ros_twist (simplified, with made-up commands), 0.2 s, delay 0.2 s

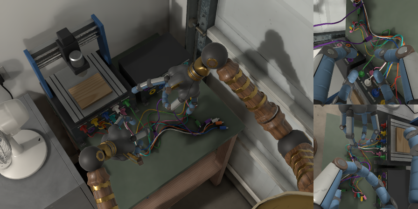R 724 -225 1135, 27 50 -82, 81 -59 -9, 0, tips 0 -4 162, 115 0 177, 0 13 161, -116 0 177. L 743 -105 987, 26 -72 -64, -82 20 -54, 62, tips 0 41 179, 40 0 179, 0 -40 179, -40 0 179. Base. Camera 157 167 2301, 42 -27 -87, -58 -81 -3

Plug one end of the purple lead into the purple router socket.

right_twist: {linear: {x: 0.000, y: 0.000, z: 0.000}, angular: {x: 0.00, y: 0.00, z: 0.00}}
right_gripper: {position: 0.000}
right_thumb: {thumb_x: 0.000, thumb_y: 0.000, thumb_z: 0.000}
right_index: {index_x: 0.000, index_y: 0.000, index_z: 0.000}
right_middle: {middle_x: 0.000, middle_y: 0.000, middle_z: 0.000}
right_ring: {ring_x: 0.000, ring_y: 0.000, ring_z: 0.000}
left_twist: {linear: {x: 0.000, y: 0.000, z: 0.000}, angular: {x: 0.00, y: 0.00, z: 0.00}}
left_gripper: {position: 0.062}
left_thumb: {thumb_x: 0.000, thumb_y: 0.000, thumb_z: 0.000}
left_index: {index_x: 0.000, index_y: 0.000, index_z: 0.000}
left_middle: {middle_x: 0.000, middle_y: 0.000, middle_z: 0.000}
left_ring: {ring_x: 0.000, ring_y: 0.000, ring_z: 0.000}
cmd_vel: {linear: {x: 0.000, y: 0.000}, angular: {z: 0.00}}
